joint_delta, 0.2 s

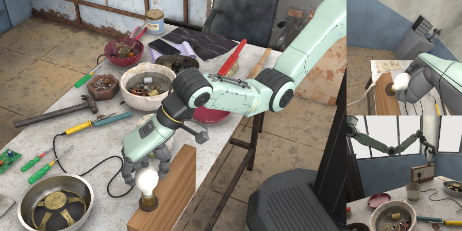R joints -24 55 70 -15 -91 19, 803 287 305, 0 -1 -100, 100 0 0, 33, tips 20 20 149, 19 92 150, 8 53 81, -13 49 73. Torso joints 635. Camera 922 969 1104, -20 -73 -66, -96 29 -2

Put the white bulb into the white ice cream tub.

R540495511646521309485t501518497i503480497m500500497r500501497
